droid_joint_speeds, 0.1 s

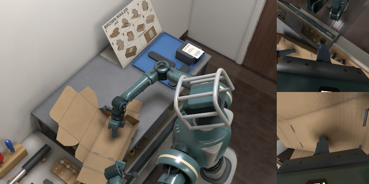R joints 82 13 -91 87 -89 66 -115, 446 79 15, -4 37 -93, 11 -92 -38, 0. L joints 63 92 -71 136 -78 64 -135, 299 258 51, 6 -42 -90, -10 90 -43, 0. Torso joints 297. Base. Camera -81 859 1666, 27 -53 -80, -88 -47 2

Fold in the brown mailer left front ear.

[0.00, 0.00, 0.00, 0.01, 0.00, 0.00, 0.00, 1.00, 0.02, -0.37, 0.08, -0.37, -0.03, 0.16, 0.01, 1.00, 0.000, 0.000, 0.000, 0.00]
